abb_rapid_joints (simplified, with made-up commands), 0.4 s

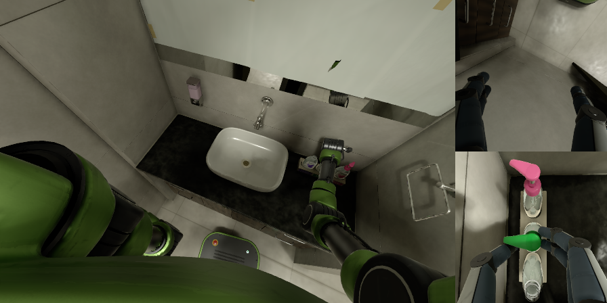R joints 12 23 68 -18 -48 169, 660 -429 145, -3 -42 -90, -100 6 0, 22, tips 0 -19 144, 12 20 146, -12 20 146. L joints 73 -3 103 -35 -106 -66, 134 593 122, 7 19 -98, -98 -19 -10, 126, tips 0 75 145, 12 -74 147, -12 -74 146. Torso joints 814. Base. Camera 100 17 955, 51 13 -85, 24 -97 0
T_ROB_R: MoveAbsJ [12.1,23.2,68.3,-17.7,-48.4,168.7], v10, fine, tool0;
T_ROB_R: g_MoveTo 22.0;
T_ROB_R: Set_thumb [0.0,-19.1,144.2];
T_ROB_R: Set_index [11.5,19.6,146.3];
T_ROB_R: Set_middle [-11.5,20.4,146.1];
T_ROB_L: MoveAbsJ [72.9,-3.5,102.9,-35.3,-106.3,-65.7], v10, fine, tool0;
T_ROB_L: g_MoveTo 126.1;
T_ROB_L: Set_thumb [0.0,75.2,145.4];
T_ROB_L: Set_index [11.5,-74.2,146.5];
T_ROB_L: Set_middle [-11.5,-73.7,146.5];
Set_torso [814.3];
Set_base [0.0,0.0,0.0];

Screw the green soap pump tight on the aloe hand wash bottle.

T_ROB_R: MoveAbsJ [16.0,20.5,73.0,4.8,-49.8,138.1], v300, fine, tool0;
T_ROB_R: g_MoveTo 27.2;
T_ROB_R: Set_thumb [0.0,-22.4,144.5];
T_ROB_R: Set_index [11.5,22.5,146.5];
T_ROB_R: Set_middle [-11.5,23.6,146.3];
T_ROB_L: Set_index [11.5,-74.5,146.9];
T_ROB_L: Set_middle [-11.5,-74.6,146.5];
